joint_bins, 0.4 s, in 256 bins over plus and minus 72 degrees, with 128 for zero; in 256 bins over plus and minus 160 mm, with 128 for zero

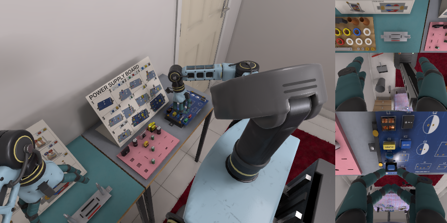R joints 80 68 -90 99 -86 97 -59, 405 -347 93, -30 0 -95, 1 -100 0, 19, tips 19 -17 131, 19 18 131, -19 6 127, -19 -6 127. L joints 126 69 -98 116 -67 107 -41, 383 281 319, 0 0 -100, 0 -100 0, 112, tips 19 66 131, 19 -66 131, -19 -66 131, -19 66 131. Torso joints 678. Base. Camera 70 247 814, 41 -55 -73, -79 -61 2

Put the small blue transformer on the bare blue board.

126 129 123 122 126 121 121 11 128 128 128 128 128 128 128 128 128 128 128 128 128 128 128 128 128 128 128 255 128 128 128 128 128 128 128 128 128 128 128 128 128 128 128 128
